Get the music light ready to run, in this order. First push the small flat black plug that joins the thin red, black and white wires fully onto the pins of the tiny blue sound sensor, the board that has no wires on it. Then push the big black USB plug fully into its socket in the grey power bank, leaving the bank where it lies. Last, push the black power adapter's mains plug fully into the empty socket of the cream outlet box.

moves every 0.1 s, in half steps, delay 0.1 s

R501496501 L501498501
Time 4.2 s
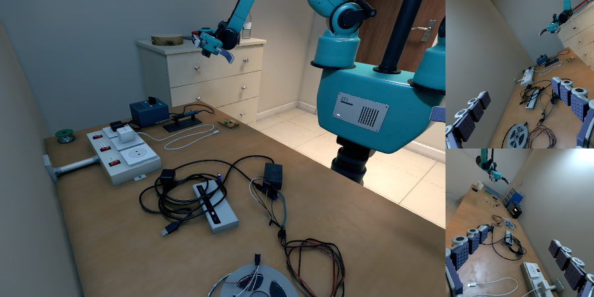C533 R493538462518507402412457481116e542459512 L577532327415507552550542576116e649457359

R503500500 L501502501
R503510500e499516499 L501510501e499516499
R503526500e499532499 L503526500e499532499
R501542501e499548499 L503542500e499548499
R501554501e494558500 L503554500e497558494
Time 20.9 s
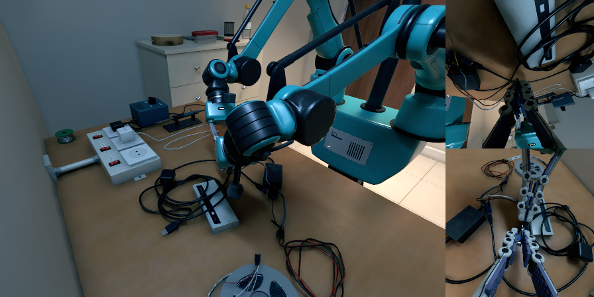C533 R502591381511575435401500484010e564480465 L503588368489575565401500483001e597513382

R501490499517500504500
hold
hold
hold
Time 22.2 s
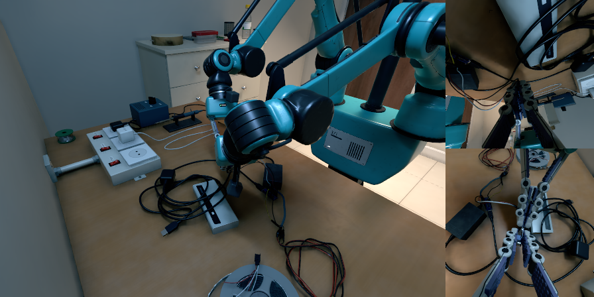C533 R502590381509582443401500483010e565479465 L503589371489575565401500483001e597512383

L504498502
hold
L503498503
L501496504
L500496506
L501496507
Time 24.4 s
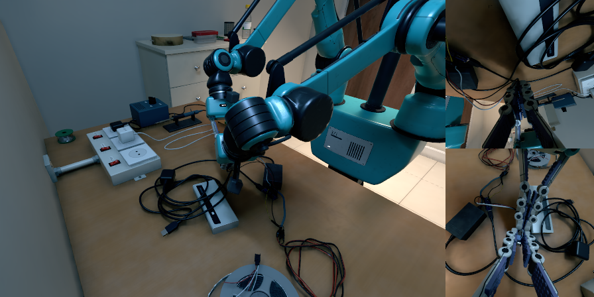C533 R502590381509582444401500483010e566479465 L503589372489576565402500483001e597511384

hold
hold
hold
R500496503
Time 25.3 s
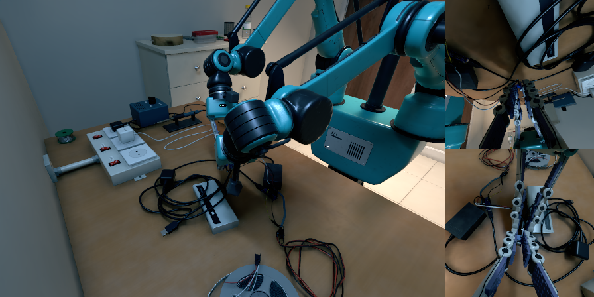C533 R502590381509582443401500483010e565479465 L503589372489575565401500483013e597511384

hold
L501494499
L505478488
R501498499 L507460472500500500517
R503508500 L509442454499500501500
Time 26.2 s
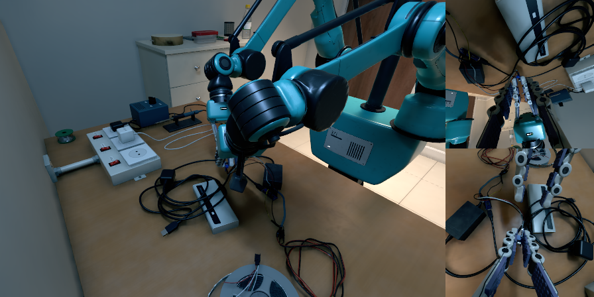C533 R503593381508581443401500485010e565480464 L503579361488577563401497485030e599513381

R544510504501514499500 L463498468465524521500
R537514502501512499500 L462502470465524521500
R525520501501508499500 L462502470465526521500
R511526501 L462504470464526519500
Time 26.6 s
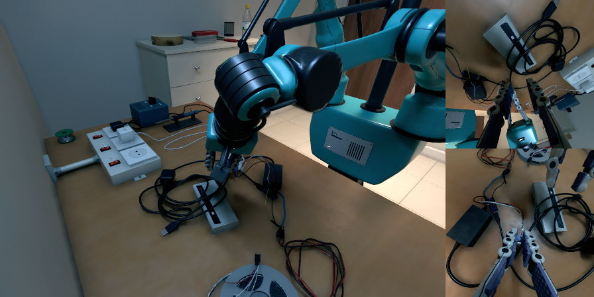C533 R510597381505582443400501493010e567479463 L496579354486588546402483503030e596516382

R503528500500502500500 L462502473464526519500
R494522500 L463502471462528518500
R489514499 L465502473464528517500
R483508499500500500500 L465500473462530515500
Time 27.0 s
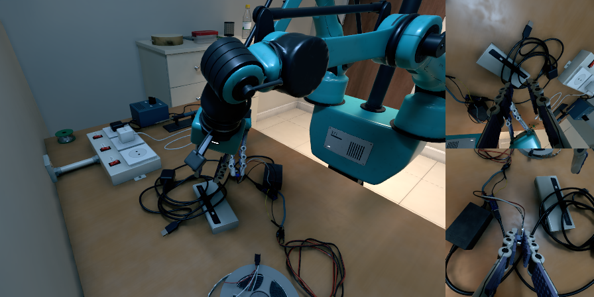C533 R510601381504582443400501494010e565481461 L491579350483593531405476521030e594518384

R480504499 L465500473464530514500
R482502500 L466500474464530514500
R482500500 L467500473465530512500
R484502501 L467500473464530511500
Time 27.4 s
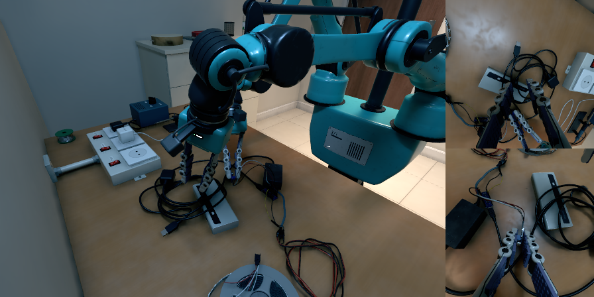C533 R507602381505582443400502494010e563483461 L484580345480597515413476542030e592520387

R486502499 L467500473466530510500
L469500474466532510500
L469500474464532508500
L470500473466532507500
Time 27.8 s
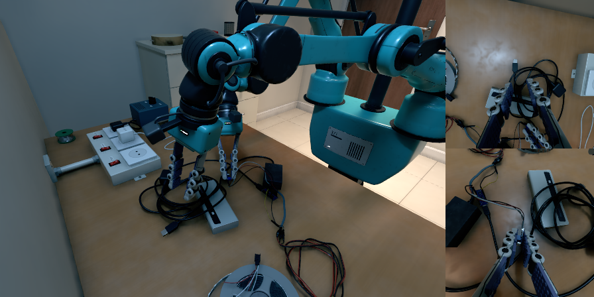C533 R504603381505582443400502494010e562484461 L478581340476597499424482562030e590522389

L469502474466532507500
L470516476467530505500
L473534479469528504500
L482548486477520504500
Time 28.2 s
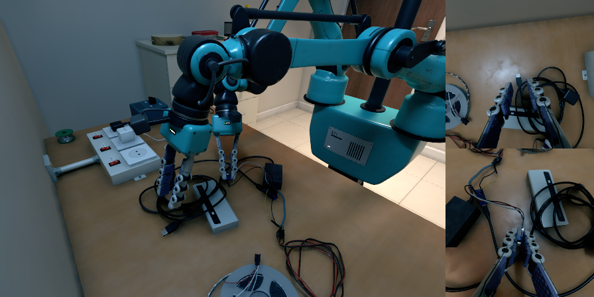C533 R504603381504582443400501494010e562484461 L473583336471595485437493578030e589524391

L492552491
L500538497494504503500
hold
hold
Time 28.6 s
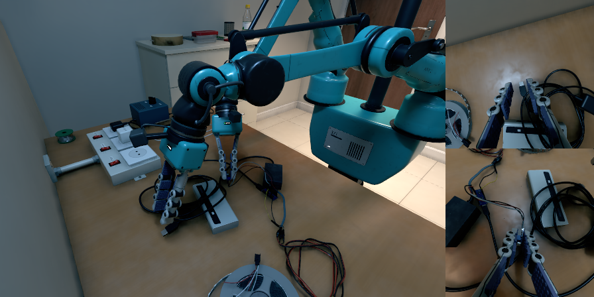C533 R504603381504582443400501494010e562484461 L471591334469593479443499582030e589523391

hold
hold
R500498500500500500511 L501514501500498500495
L503532500499496499500
L503546500499496499500
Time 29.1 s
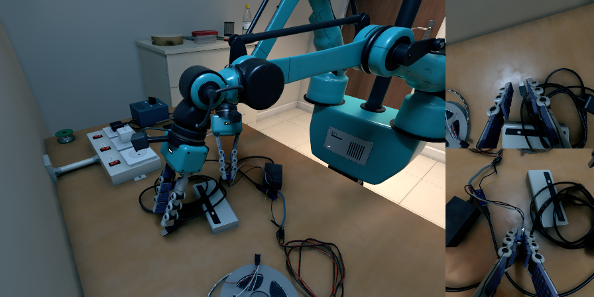C533 R504603381504582443400501494010e562484461 L471593334469593479443499582028e588524391

L504546502499496499500
R503498500 L508538506
L514526509
L518514514
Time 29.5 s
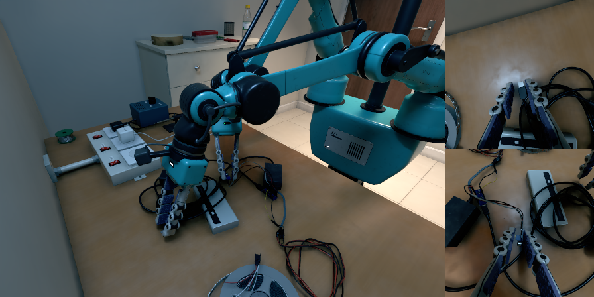C533 R504603381505582443400502494020e562484461 L471601334470593478441500581025e588525392

L522506515
L518504514
L514504509
hold
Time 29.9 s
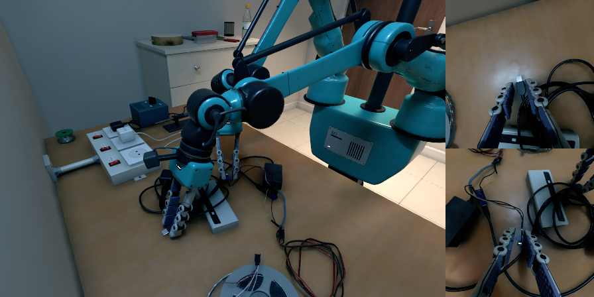C533 R504603381504582442400501494021e562484461 L474602337470593478441500581025e589519393

hold
L504500502
hold
hold
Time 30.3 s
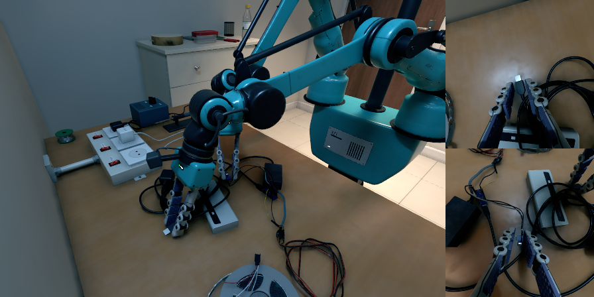C533 R504603381504582442400501494021e562484461 L475603337470593478441500581025e589519393

hold
R500484508 L507498505
R499470514 L512496508
R500452521 L514496509
R500440524 L511496506501500499490
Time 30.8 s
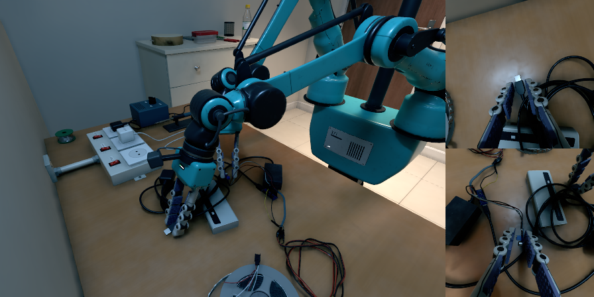C533 R504600382505582443400502494021e564482463 L475603338470593478441500581025e590517393

R500420527 L504496502500498500489
R499404528 L503496500
R500404524 L503496500500500500500
R502422520
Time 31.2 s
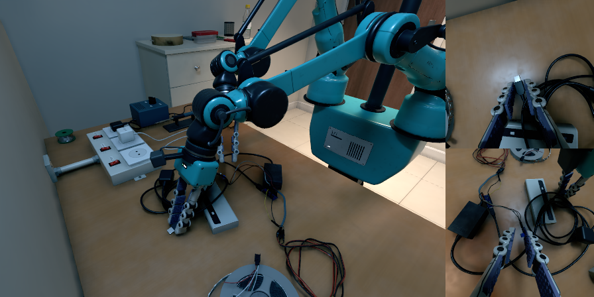C533 R504587387505582443400502494021e571474470 L476603338470593478440500580017e590516393

R502450511
hold
hold
hold
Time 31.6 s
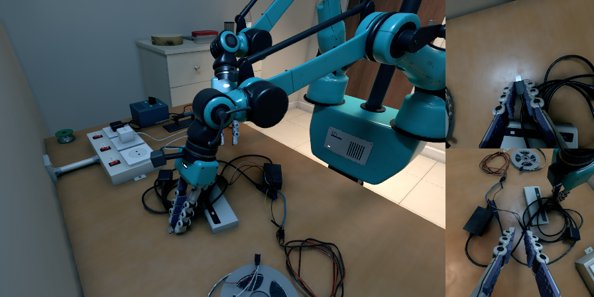C533 R504579389505582443400502494021e574472472 L476603338470593478441500580016e590516393

hold
hold
hold
hold
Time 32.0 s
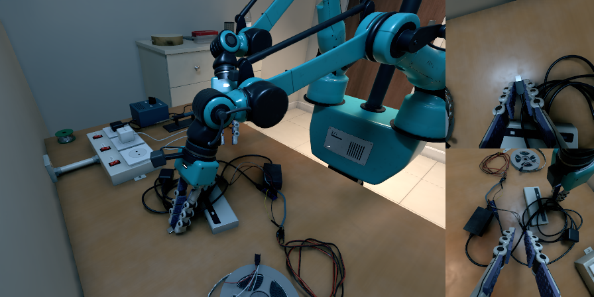C533 R504579389505582443400502494021e574472472 L476603338470593478441500580016e590516393

hold
L503474494500496500500
L509456489500490500500
L515454481500478500500
L522468477500468500500
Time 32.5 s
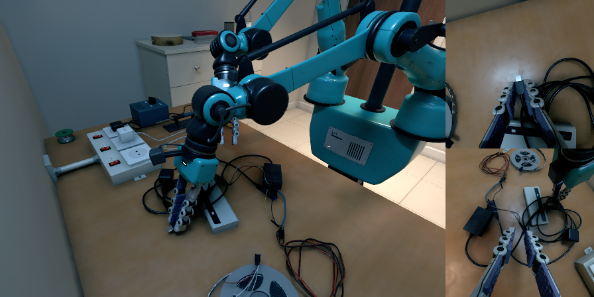C533 R504579389505582443400502494021e574472472 L477599337471593477438500578016e591514393

L525482474500458500500
L527490473500454500500
L527490473499452501500
L528492472499452501500
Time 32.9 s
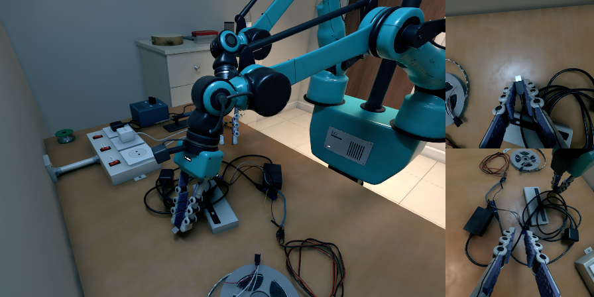C533 R504579389505582443400502494021e574472472 L481596332477593471421500561016e591514393

L528492475500452500500
L530494476500452500500
L531494480499452499500
L530494486499452499500
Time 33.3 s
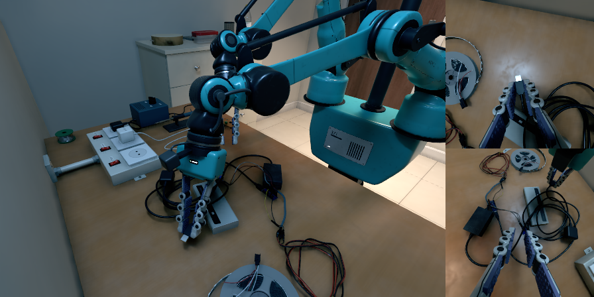C533 R504579389505582443400502494021e574472472 L485595328486593466407500537016e590516392

L532494493500452500500
L533496497500454500500
L533496500500454500500
L533496500500452500500
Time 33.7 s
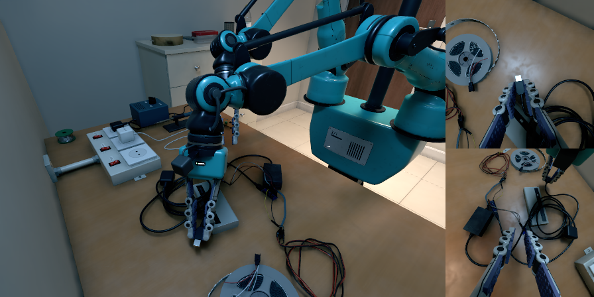C533 R504579389505582443400502494021e574472472 L490595327496593463400500509016e590518393

L533496500500452500500
L533496500500452500500
L533496500499452499500
L533496500500452500500
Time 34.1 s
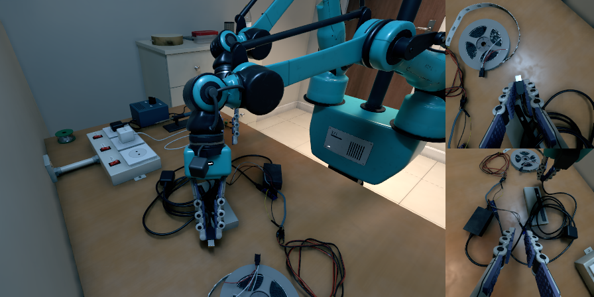C533 R504579389505582443400502494021e574472472 L495595327507593464402500481016e589521392

L534498502500452500500
L535498500500452500500
L534496502500452500500
L533500500500454500500
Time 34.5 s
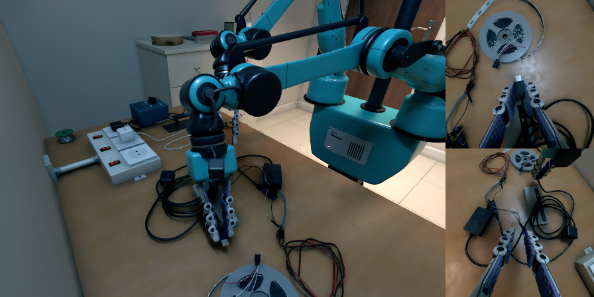C533 R504579389505582443400502494021e574472472 L501595327517593467411500454016e588525391

L527514500500462500500
L521530500500472500500
L514538501
L507534502504494502500
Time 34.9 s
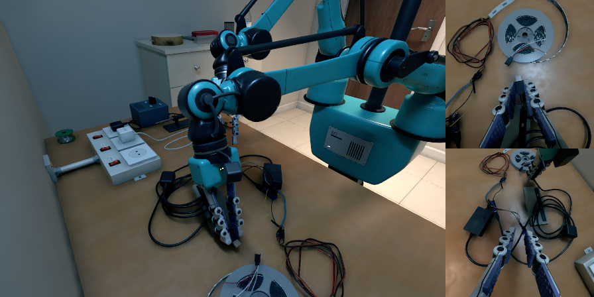C533 R504579389505582443400502494021e574472472 L505598327523593471423500436016e587530390

L504522502514498509500
L503510503522500518500
L503504503528500526500
L501502501534500529500
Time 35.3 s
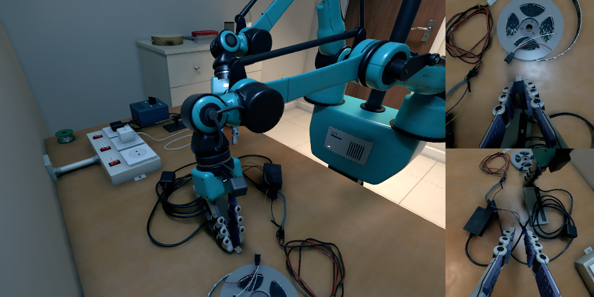C533 R504579389505582443400502494021e574472472 L505602327518596479424500435016e590525387

L500504503535500530500
R500498500 L500504503538500530500
L500504503537500532500
L503500500538500533500
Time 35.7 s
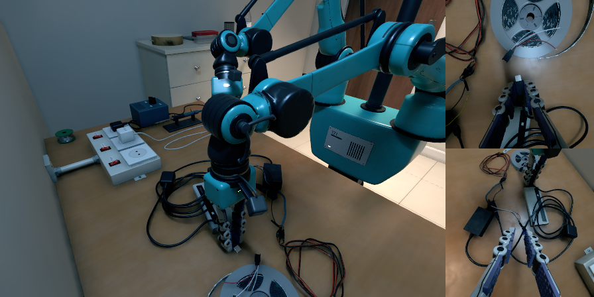C533 R504579389505582443400502494021e574472472 L505602327501600499424500435017e595519382

L503500500538500533500
L503500500537500532500
L503500497537500532500
L503500497537500532500
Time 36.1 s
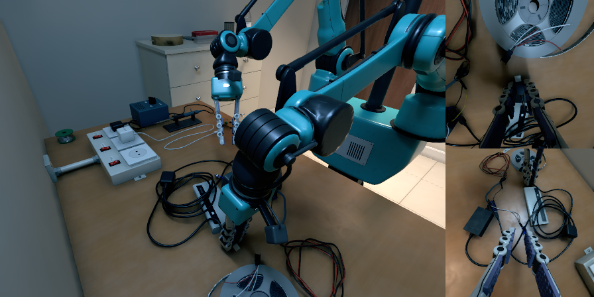C533 R504579389505582443400502494021e574472472 L505602327482596521424500435017e600517375

L504502496538500530500
L504502496535500530500
L504502496530500524500
L503502497522500518500
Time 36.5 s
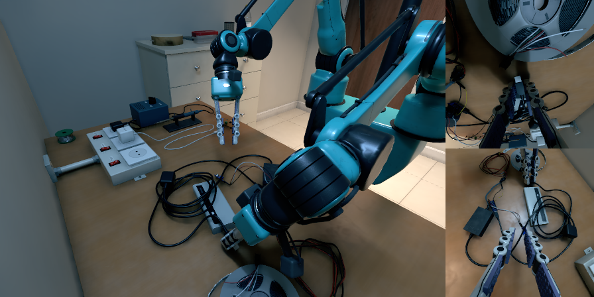C533 R504579389505582443400501494021e574472472 L506602326465585541424500435016e604520369

L501502499512500511500
L501504501504500504492
L500504503501500501492
L500504503500500500492
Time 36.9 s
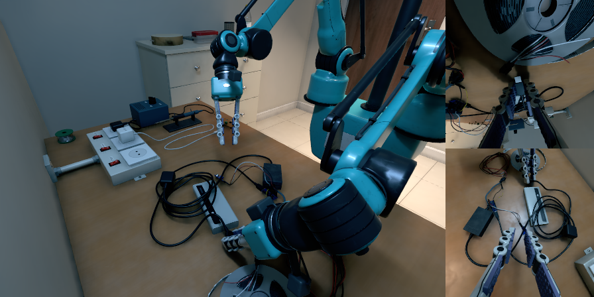C533 R504579389504582443400501494021e574472472 L506602326460579547424500435016e605522367

hold
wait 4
L501498501
hold
hold
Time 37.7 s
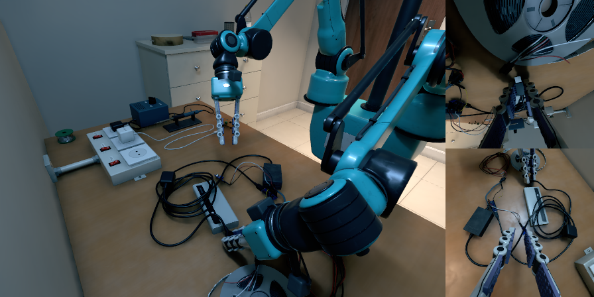C533 R504579389505582443400502494021e574472472 L506602326460579547424500435015e605522367

hold
L501496501
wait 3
L501496501500500500509
hold
hold
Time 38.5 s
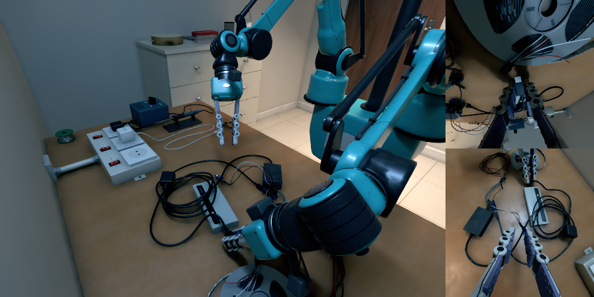C533 R504579389504582443400502494021e574472472 L506602326460579547424500435016e605522367

hold
L501498501501500501500
L500502503504500504500
L498506504507500507500
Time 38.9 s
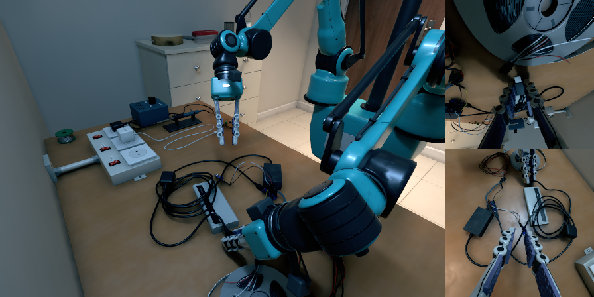C533 R504579389504582443400501494021e574472472 L506602326460578548424500435016e605523367

L497508506508500509500
L495508507508500509500
hold
hold
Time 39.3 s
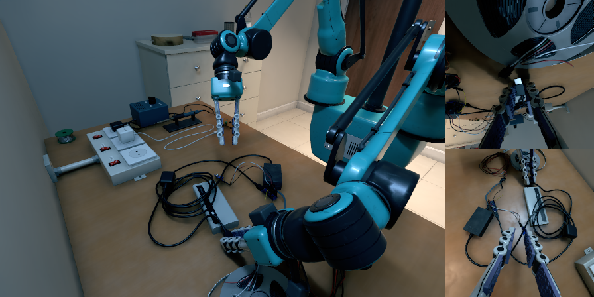C533 R504579388505582443400502494021e574472472 L506603326456574551424500435017e606525365

L498500504501500501500
L498500504501500501490
hold
L500498503500500500500
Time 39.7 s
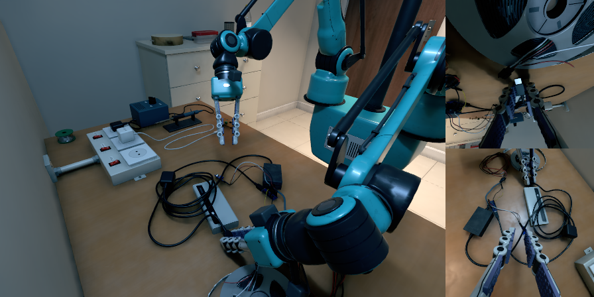C533 R504579389504582443400501494021e574472472 L506603326456573552424500435016e606525365

hold
hold
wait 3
L500476503500498500500
L498458504500494497500
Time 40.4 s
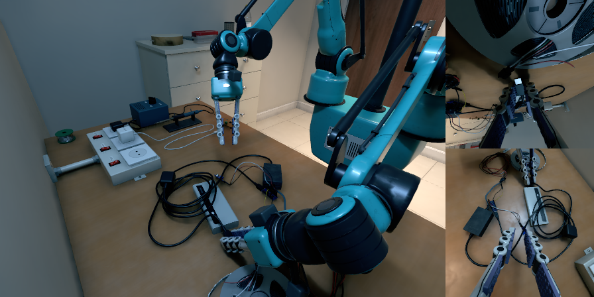C533 R504579389504582443400501494021e574472472 L506603326456573552424500435015e606525365

L494454503496482493500
L487466501494472487500
L482482500491462484500
L479490500490458482500
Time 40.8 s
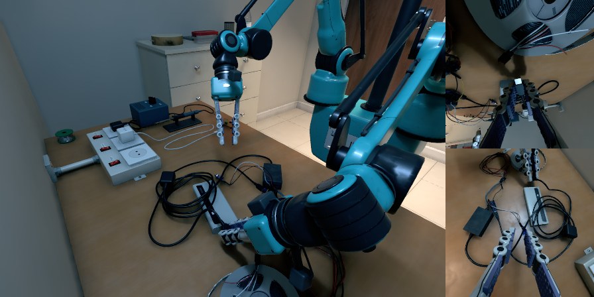C533 R504579389504582443400501494021e574472472 L504597326454577545431502427015e606516369

L477492502490458482500
L477492502490458482500
L479492500490458482500
R501498499500502500479 L477492502490456482500
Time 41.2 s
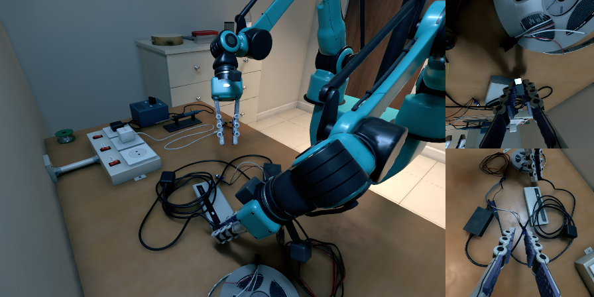C533 R504579389505582443400502494021e574472472 L500596326454584529451504413015e606509374

R507502478500506500500 L479492500491456481500
R514506453500512500500 L477492502491456481500
R521512422501520501500 L479492500490458482500
R525516399503526503500 L479494500490458482500
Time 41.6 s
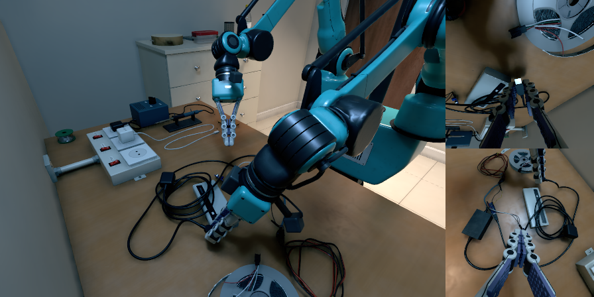C533 R505580384502582443400502499000e574472469 L496596326458590513476503403015e603506379

R530520387503528503500 L480496505491456484500
R529522385501528501500 L480498510494456484500
R524532401501524501500 L479504516498454486500
R517542420500518503500 L481508520499454487500
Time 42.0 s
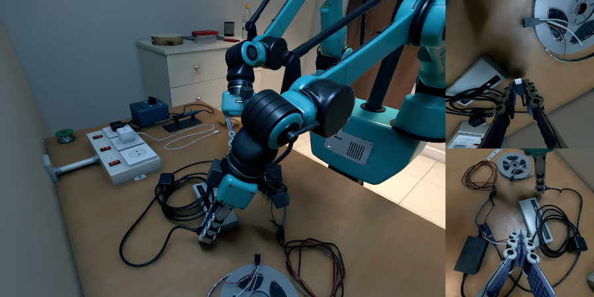C533 R509584365492583445401501515000e575476460 L492595327466594500501500400015e600507384

R507554442499510501500 L480510523501454489500
R501562459 L482510525501454489500
R497564470 L485514525502458490500
R497560476500500500500 L486518523502464490500
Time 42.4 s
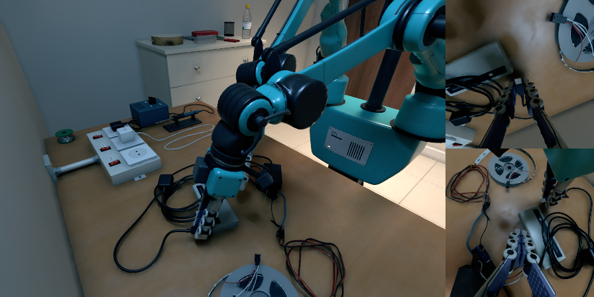C533 R510594355488583445402500521000e572483451 L489598331474596492528499404015e595511387

R497546479 L489520526502478490500
R497532484 L491520529503488492500
R499516490 L493514534
L494506532
